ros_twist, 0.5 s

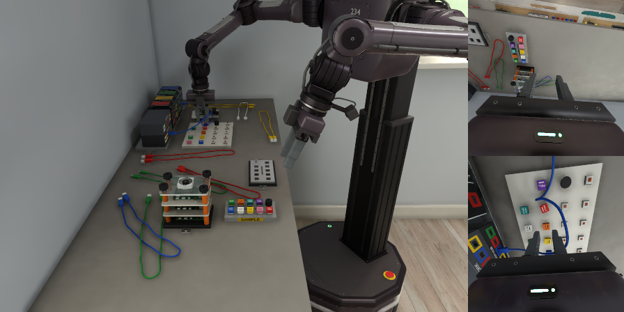R 469 -418 74, 0 -1 -100, -86 50 -1, 25. L 555 293 249, 34 -17 -93, 47 88 1, 40. Base. Camera 989 882 640, -40 -79 -47, -88 47 -3

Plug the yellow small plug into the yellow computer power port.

right_twist: {linear: {x: -0.018, y: -0.011, z: 0.093}, angular: {x: 0.02, y: -0.01, z: 0.09}}
right_gripper: {position: 0.025}
left_twist: {linear: {x: 0.001, y: 0.000, z: 0.000}, angular: {x: 0.00, y: 0.00, z: 0.00}}
left_gripper: {position: 0.040}
cmd_vel: {linear: {x: 0.000, y: 0.000}, angular: {z: 0.000}}
